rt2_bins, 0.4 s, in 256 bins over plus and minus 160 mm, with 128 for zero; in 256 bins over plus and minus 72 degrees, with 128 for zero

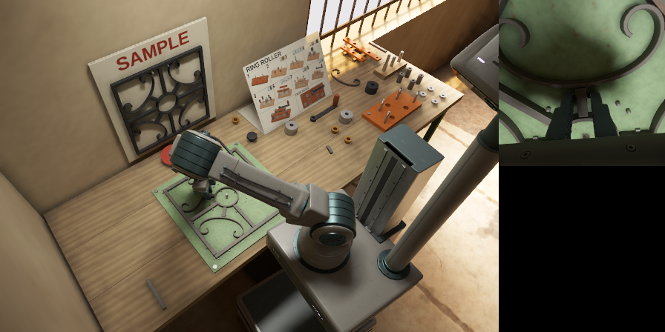R 221 -426 25, -9 7 -99, -62 -79 0, 20. Base. Camera 481 274 1134, -33 -52 -79, -85 53 0

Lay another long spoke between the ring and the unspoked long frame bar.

0 128 128 136 128 128 128 195 128 128 128
